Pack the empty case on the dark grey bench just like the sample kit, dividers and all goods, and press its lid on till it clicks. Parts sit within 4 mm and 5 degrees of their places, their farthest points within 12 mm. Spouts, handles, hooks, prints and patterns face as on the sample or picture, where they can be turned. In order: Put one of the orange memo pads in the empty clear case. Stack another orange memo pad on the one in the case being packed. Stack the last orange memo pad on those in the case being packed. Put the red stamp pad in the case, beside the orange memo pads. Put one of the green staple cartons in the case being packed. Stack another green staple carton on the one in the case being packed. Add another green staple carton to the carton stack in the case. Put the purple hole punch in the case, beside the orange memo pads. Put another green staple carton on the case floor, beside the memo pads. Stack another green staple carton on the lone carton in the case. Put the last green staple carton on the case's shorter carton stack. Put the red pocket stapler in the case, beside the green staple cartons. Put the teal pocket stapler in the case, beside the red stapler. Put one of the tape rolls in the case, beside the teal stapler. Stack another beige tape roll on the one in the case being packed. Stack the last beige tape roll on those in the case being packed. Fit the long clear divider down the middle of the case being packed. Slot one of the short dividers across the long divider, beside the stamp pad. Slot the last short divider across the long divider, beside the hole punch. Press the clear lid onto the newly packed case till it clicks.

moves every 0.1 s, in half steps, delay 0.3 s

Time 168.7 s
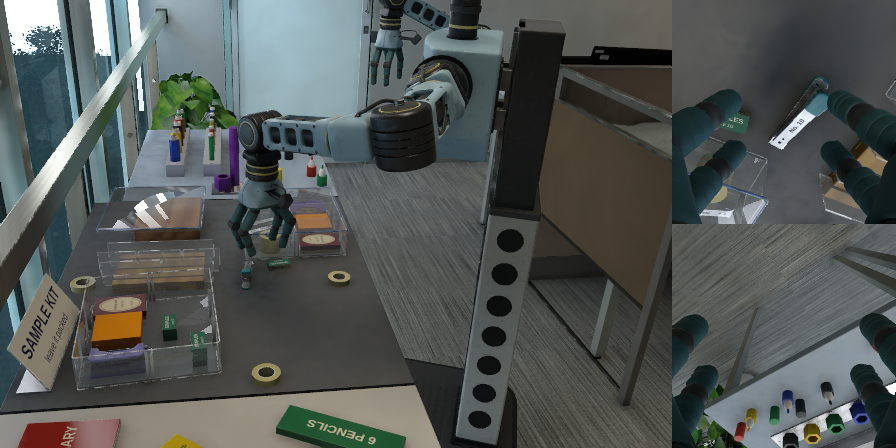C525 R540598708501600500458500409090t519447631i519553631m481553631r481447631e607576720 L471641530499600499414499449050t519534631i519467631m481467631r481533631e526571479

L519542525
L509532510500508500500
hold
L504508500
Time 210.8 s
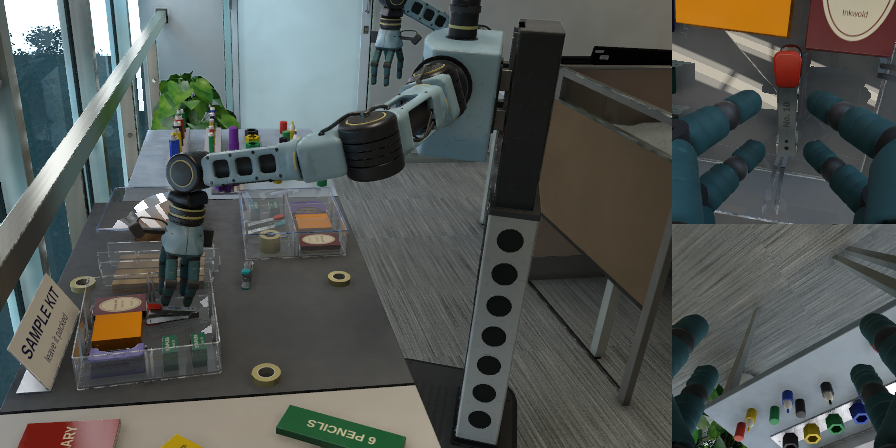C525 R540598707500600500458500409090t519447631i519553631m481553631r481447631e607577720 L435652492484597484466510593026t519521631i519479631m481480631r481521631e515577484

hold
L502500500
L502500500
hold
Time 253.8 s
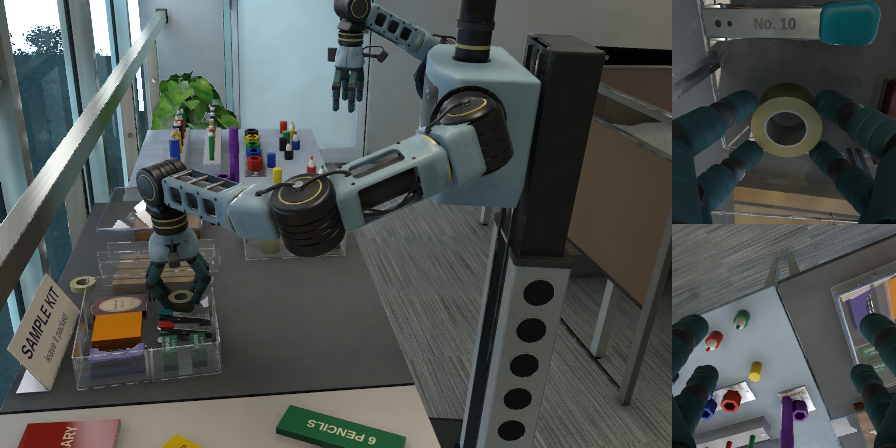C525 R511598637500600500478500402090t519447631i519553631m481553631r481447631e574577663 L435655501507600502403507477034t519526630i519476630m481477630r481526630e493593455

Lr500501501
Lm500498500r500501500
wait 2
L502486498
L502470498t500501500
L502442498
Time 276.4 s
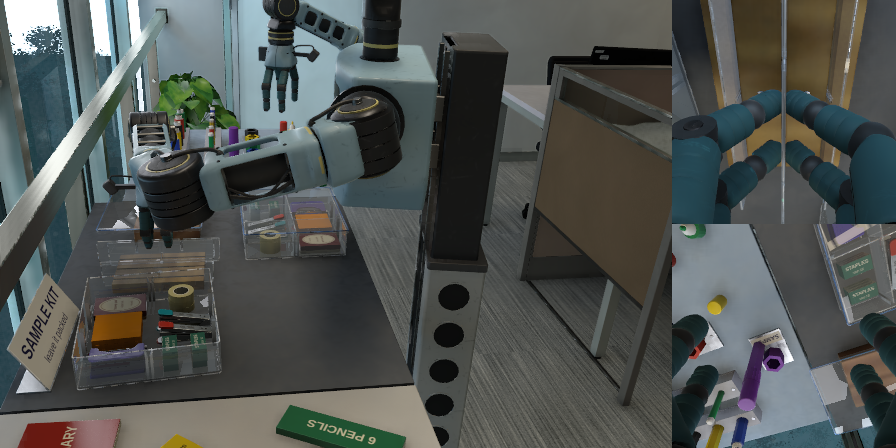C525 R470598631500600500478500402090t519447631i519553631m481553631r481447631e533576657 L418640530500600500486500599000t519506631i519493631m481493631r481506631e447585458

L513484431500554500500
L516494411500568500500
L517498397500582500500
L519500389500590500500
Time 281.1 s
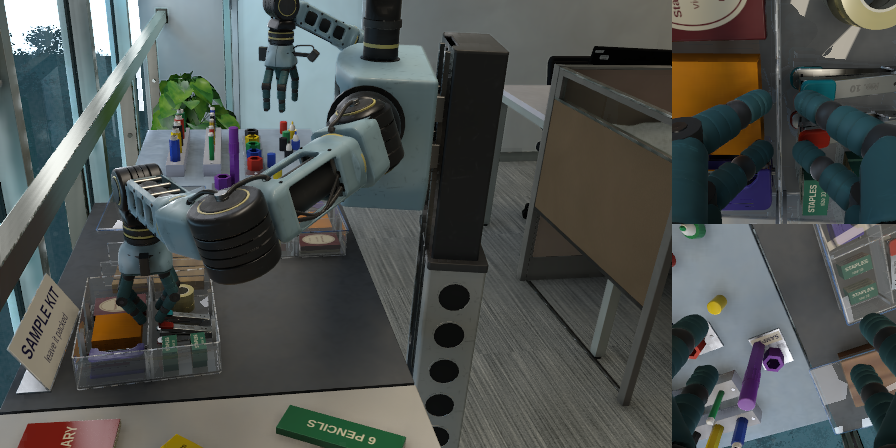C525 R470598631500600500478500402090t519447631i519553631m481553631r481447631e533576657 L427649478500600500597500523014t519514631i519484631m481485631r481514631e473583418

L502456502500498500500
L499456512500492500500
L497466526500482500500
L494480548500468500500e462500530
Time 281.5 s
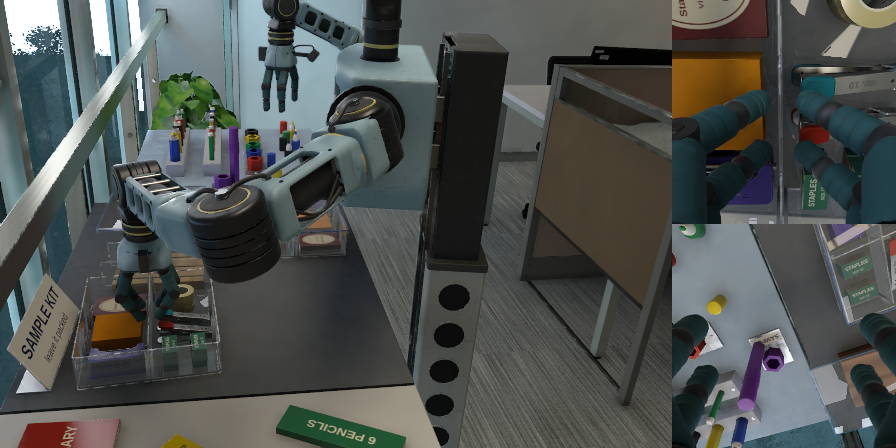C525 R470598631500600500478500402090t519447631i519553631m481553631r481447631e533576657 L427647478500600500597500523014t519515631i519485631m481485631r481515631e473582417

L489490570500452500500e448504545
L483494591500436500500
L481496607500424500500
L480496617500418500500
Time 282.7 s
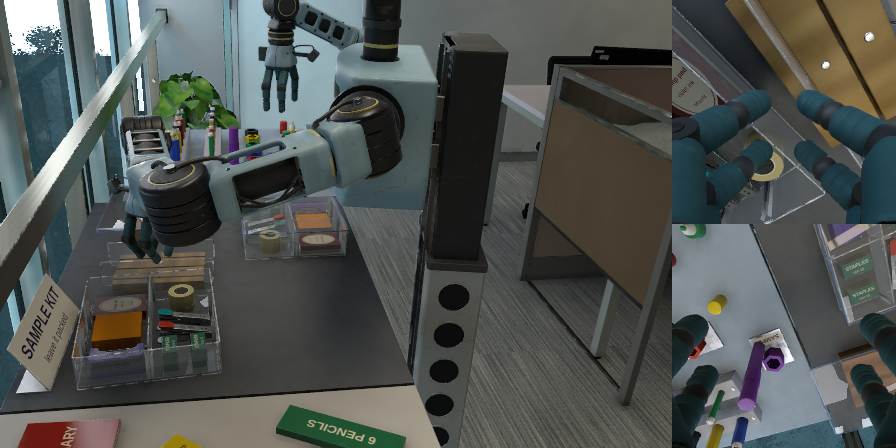C525 R470598631500600500478500402090t519447631i519553631m481553631r481447631e533576657 L420641519501600499534500594014t519515631i519484631m481485631r481515631e449587452

L491498564502454502500
L494498540500470502500
hold
hold
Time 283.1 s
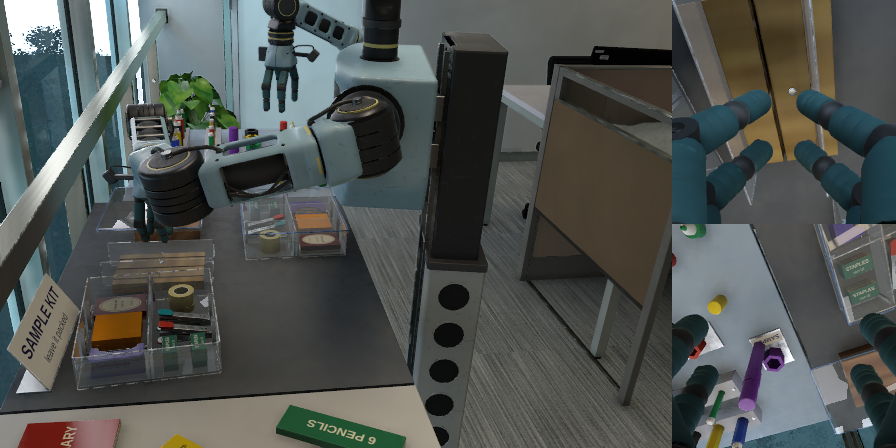C525 R470598631500600500478500403090t519447631i519553631m481553631r481447631e533576657 L417640536501600500495500600014t519515631i519484631m481485631r481515631e446587467

hold
hold
L500508498502500500500
L500520496
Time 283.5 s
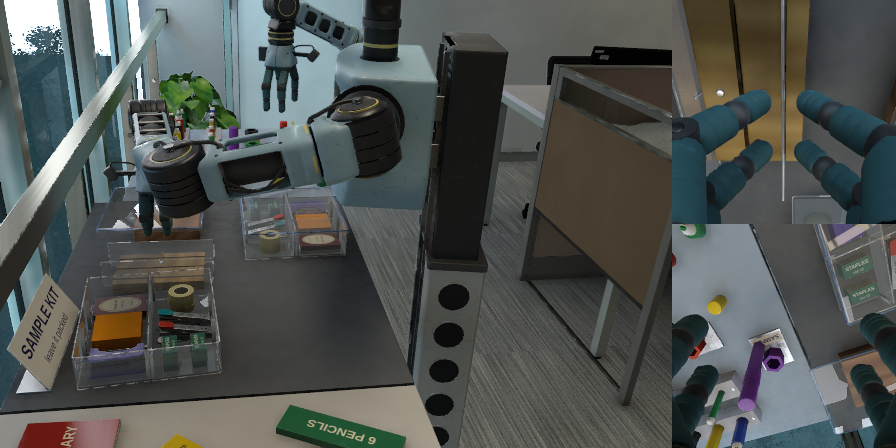C525 R470598631500600500478500402090t519447631i519553631m481553631r481447631e533576657 L416640540500600499485501599014t519515631i519484631m481485631r481515631e446587470

L500532496
L502538496
L502538498
L502534498
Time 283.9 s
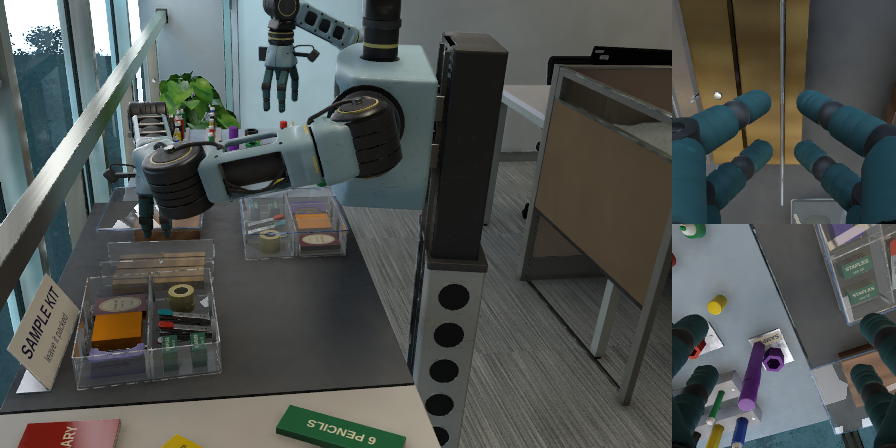C525 R470598631500600500478500402090t519447631i519553631m481553631r481447631e533576657 L416643540500600500485500599014t519515631i519484631m481485631r481515631e446588469

L502522498
hold
hold
hold
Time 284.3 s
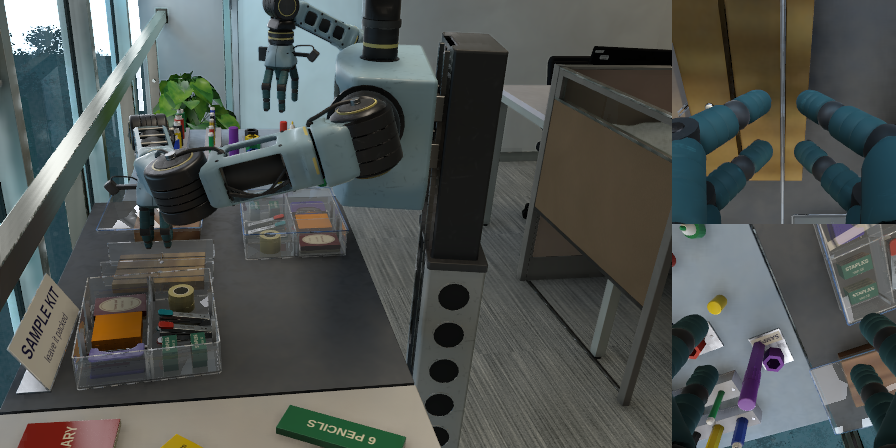C525 R470598631500600500478500402090t519447631i519553631m481553631r481447631e533576657 L416648540500600500485500599014t519515631i519484631m481485631r481515631e447590470

L502500498
hold
Lt500495500i500504500m500505500r500495500
hold
Lt500495500i500504500m500505500r500495500
Lt500495500i500504500m500505500r500495500
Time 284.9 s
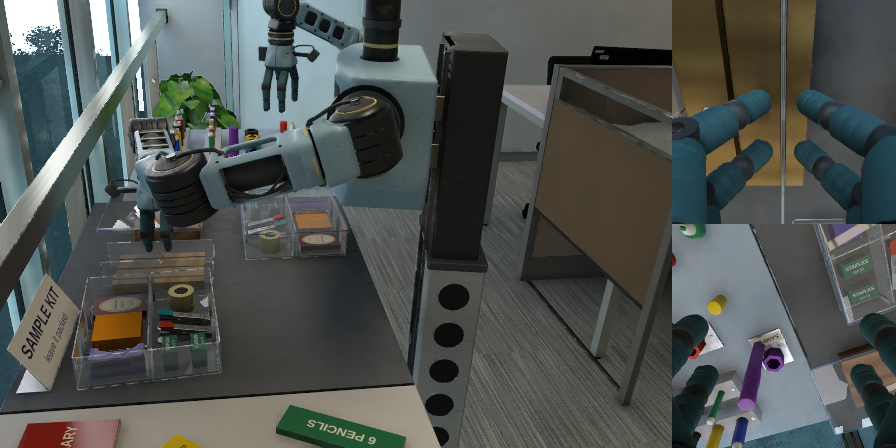C525 R470598631500600500478500402090t519447631i519553631m481553631r481447631e533576657 L416649540500600500485500599013t519514631i519485631m481485631r481514631e447591470

Lt500495500i500504500m500505500r500495500
Lt500495500i500504500m500505500r500495500
Lt500499500i500504500m500501500r500496500
Lt500498499i500503499m500504498r500497498
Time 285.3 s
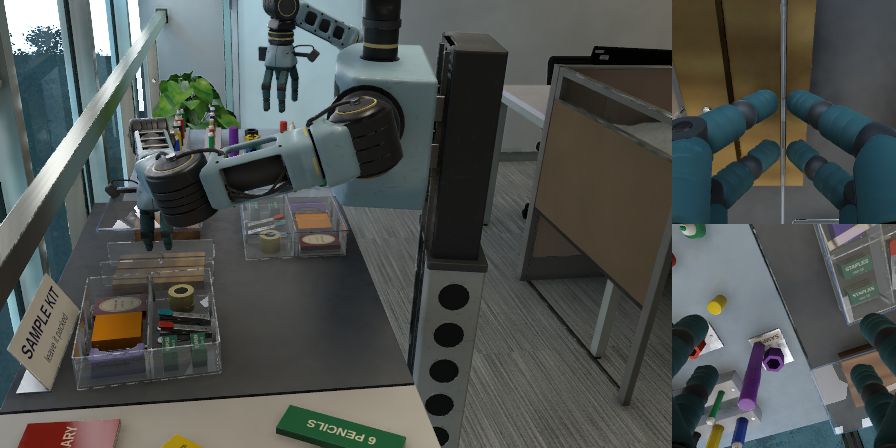C525 R470598631500600500478500402090t519447631i519553631m481553631r481447631e533576657 L416649540500600500485500599002t519508631i519490631m481491631r481508631e447591470

L502498498t500494497i500508496m500511495r500491495
L502488498t500490495i500514493m500516492r500485492
L502476498t500489494i500515492m500517491r500484491
L502460498t500490495r500485492
L502450496
L500434494i500514493m500516492
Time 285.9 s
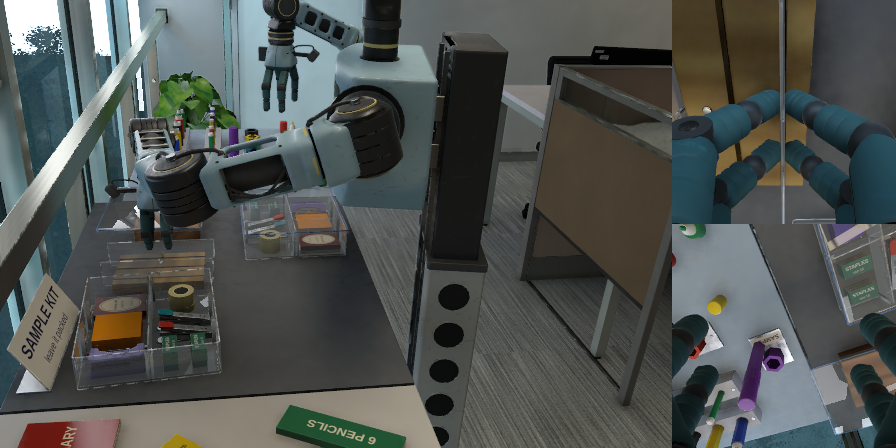C525 R470598631500600500478500402090t519447631i519553631m481553631r481447631e533576657 L416648540500600500485500599000t519506631i519492630m481493631r481506631e447590470

L503426488
L505432472500498500500
L509448448500496500500
L514470421500496500500
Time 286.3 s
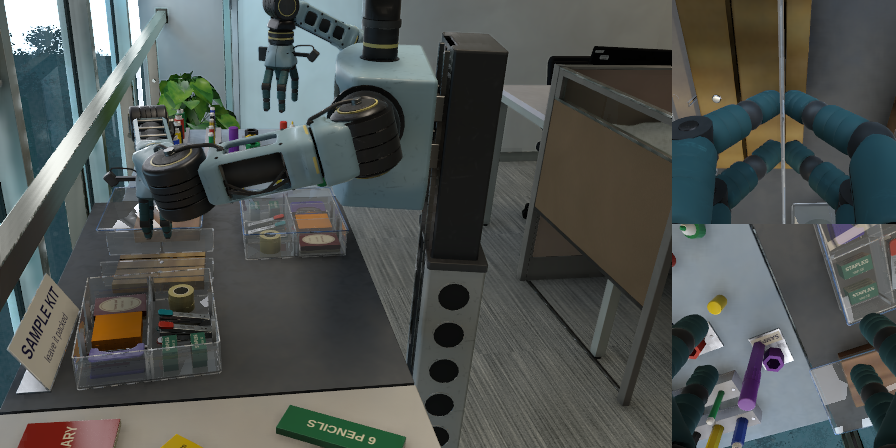C525 R470598631500600500478500402090t519447631i519553631m481553631r481447631e533576657 L416640540500600500485500599000t519505630i519492630m481493631r481506631e446586469

L515484393500494500500
L521494365500494500500
L524498345500492498500
L526500335500492498500
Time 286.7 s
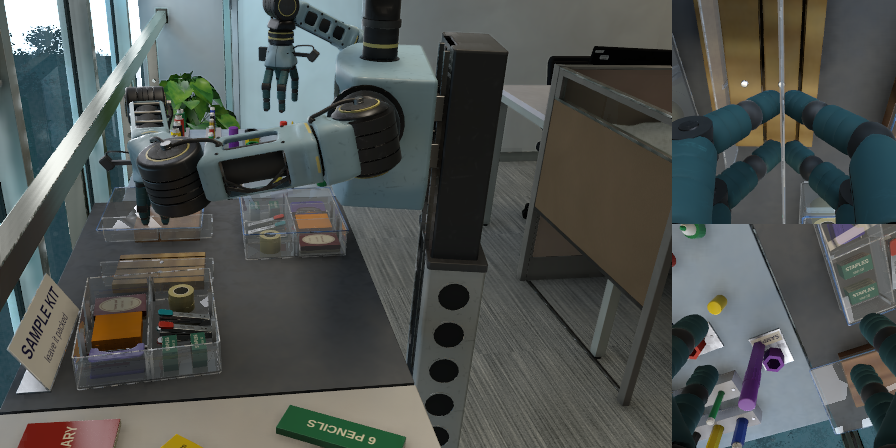C525 R470598631500600500478500402090t519447631i519553631m481553631r481447631e533576657 L417632532500600500484499599000t519505630i519492630m481493631r481506631e447584458

L528502337498492498500
L525502355498494498500
L522502381498494498500
L514506417
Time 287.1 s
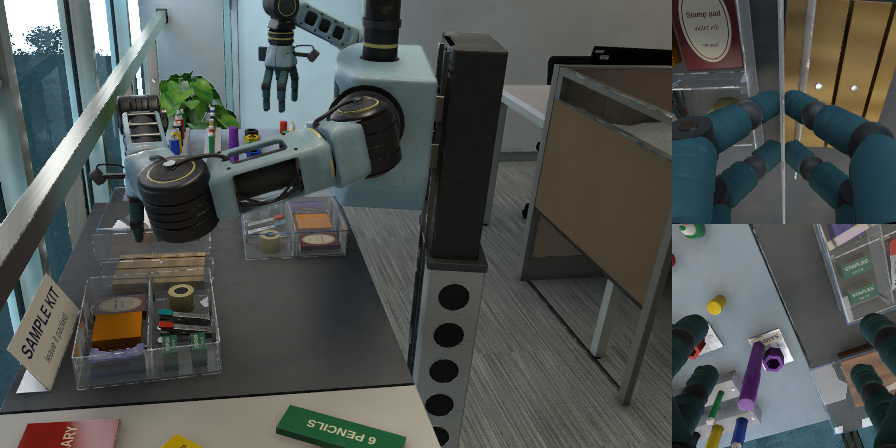C525 R470598631500600500478500402090t519447631i519553631m481553631r481447631e534577657 L420632508499600501480499598000t519505630i519492630m481493631r481506631e455584437

L509510446
hold
hold
hold
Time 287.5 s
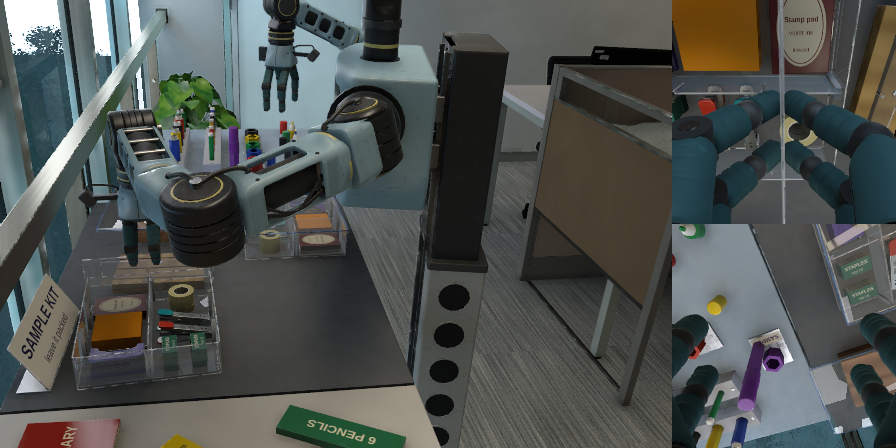C525 R470598631500600500478500402090t519447631i519553631m481553631r481447631e534576657 L423632490500600501477499597000t519505630i519492630m481493631r481506631e464583425

hold
L504508498
L504514500500504502500
L504522500
L502524500
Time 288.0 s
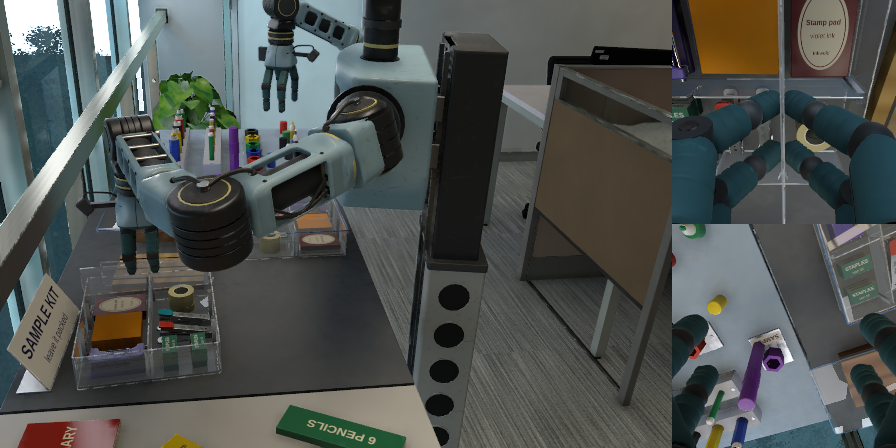C525 R470598631500600500478500402090t519447631i519553631m481553631r481447631e533576657 L423633488500600500477500597000t519505630i519492630m481493631r481506631e465583424

L502528500
L502530498
L502538498
L502544498
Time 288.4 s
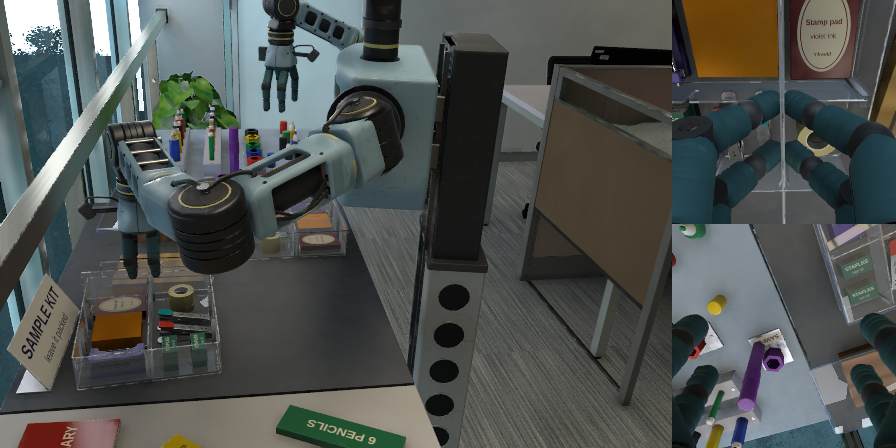C525 R470598631500600500478500402090t519447631i519553631m481553631r481447631e533576657 L423637488500600500478500598000t519505630i519492630m481493631r481506631e465584424

L502548500
L502548500
L502540500
L502530498
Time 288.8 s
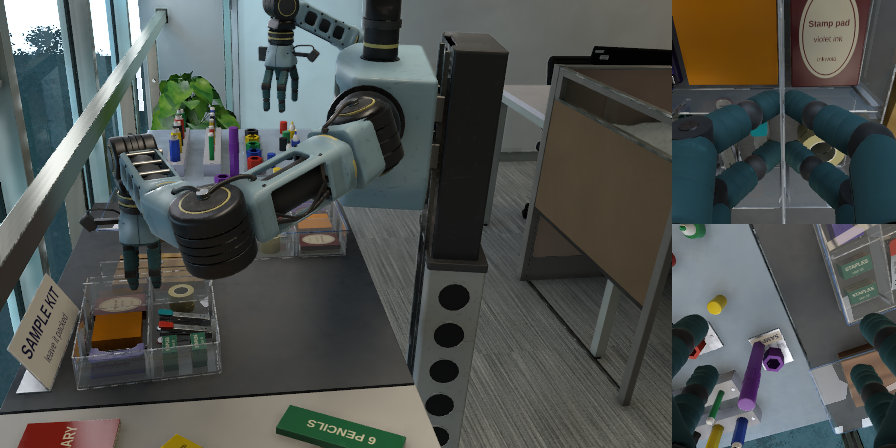C525 R470598631500600500478500402090t519447631i519553631m481553631r481447631e533576657 L423643488500600500478500598000t519505630i519492630m481493631r481506631e466587425

L502518498
hold
hold
hold
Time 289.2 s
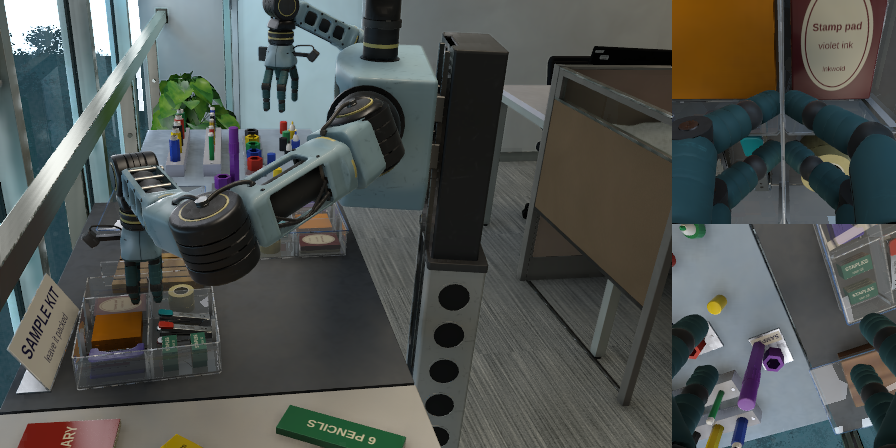C525 R470598631500600500478500402090t519447631i519553631m481553631r481447631e533576657 L423649488500600500478500598000t519505630i519492630m481493631r481506631e466589425

Lt500493497i500511495m500512494r500489495
Lt500498499i500504498m500504498r500496498
Lt500501500i500499500m500499500r500501500
Lt500503500i500497500m500497500r500503500
Lt500505500i500495500m500495500r500505500
Lt500508500i500492500m500493500r500508500
Li500495500m500495500r500506500
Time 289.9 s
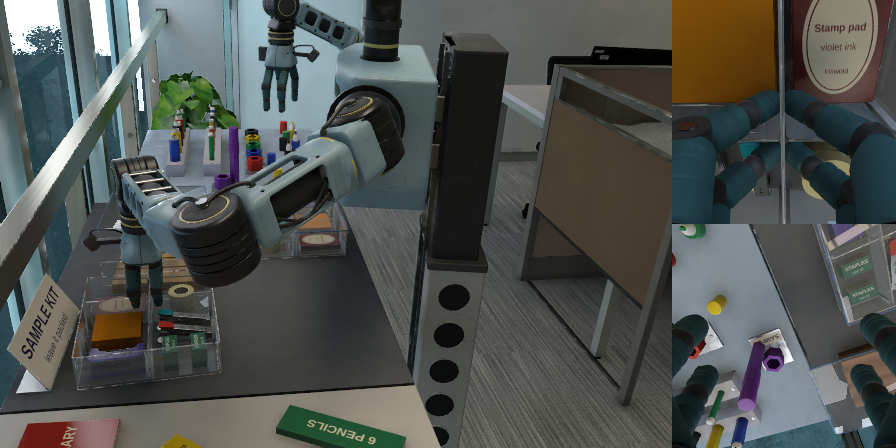C525 R470598631500600500478500402090t519447631i519553631m481553631r481447631e533576657 L423650488500600500478500598000t519507631i519491631m481491631r481508631e466589425

Li500498500
L502496498
L502486498
L502474500
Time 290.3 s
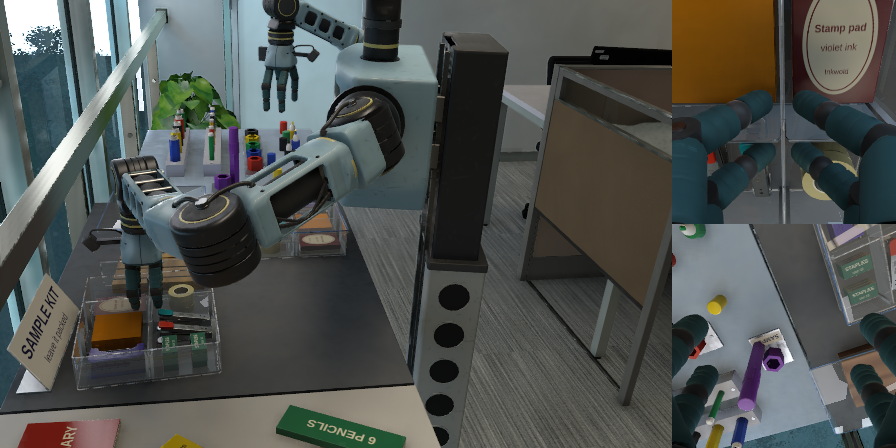C525 R470598631500600500478500402090t519447631i519553631m481553631r481447631e533576657 L423650488500600500478500598014t519515631i519484631m481485631r481514631e466589425

L502460504
L500454510
L499460528500502500500
L494472550
